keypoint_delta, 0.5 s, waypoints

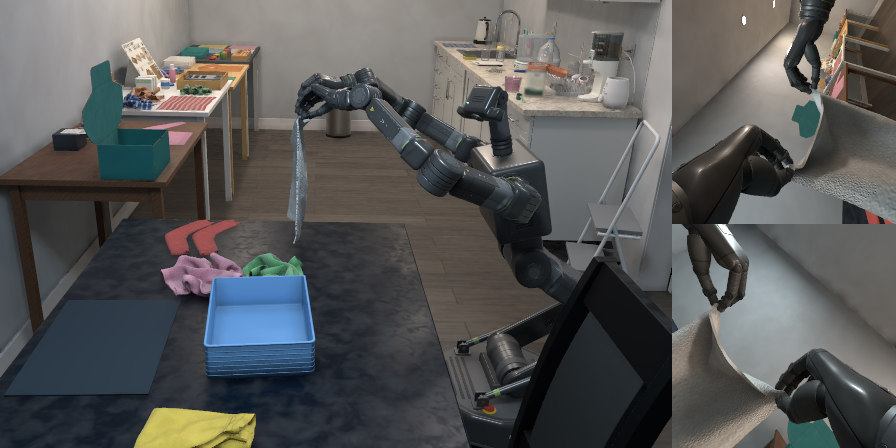R -90 433 2145, -76 64 -12, -54 -72 -44, 0, tips 14 42 123, 21 57 125, 4 57 125, -12 52 122, -27 53 109. L -84 430 1937, -76 64 12, 34 54 -77, 0, tips 16 -44 123, 22 -58 126, 4 -52 124, -12 -49 122, -27 -52 110. Base. Camera 1632, 1 37 93, 100 -2 0

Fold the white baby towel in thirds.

R500500500498497498502503502t502505499i500495498m500497499r500501500l500500500 L500500500t501494498i499508497m500499500r500500500 B500500500
